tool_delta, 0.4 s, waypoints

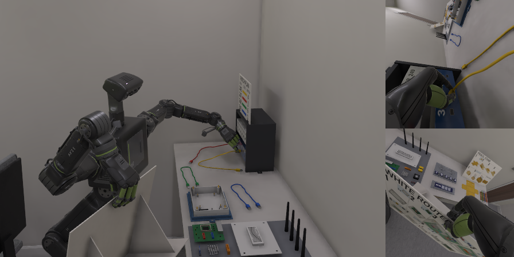R -207 530 977, -26 96 8, 92 27 -27, 0, tips 15 37 124, 20 49 125, 4 49 123, -12 46 121, -28 48 109. L 232 823 2076, 61 79 -7, -10 17 98, 0, tips 15 -37 124, 16 -60 125, 7 -45 62, -10 -43 55, -22 -42 51. Base. Camera 905, -1 32 95, 100 2 0

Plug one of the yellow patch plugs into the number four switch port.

R500500499t498524489i499484492m500497499r501496498l500500500 L497501502500500500501t505469485i506533483m500500500r500500500l500500500 B500500500
